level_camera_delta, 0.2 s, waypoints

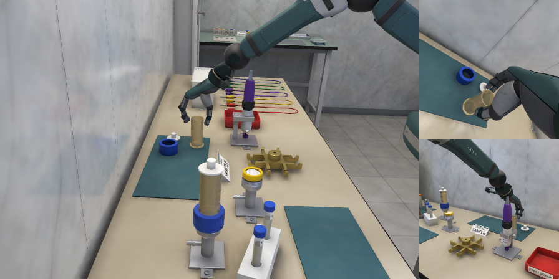R -26 418 1069, 0 100 0, -95 0 31, 51, tips 15 14 124, 21 80 125, 4 80 125. Base. Camera 514, 2 41 91, 100 -4 0

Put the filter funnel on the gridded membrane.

R500516500500500500492t500504500i500495500m500495500 B500500500
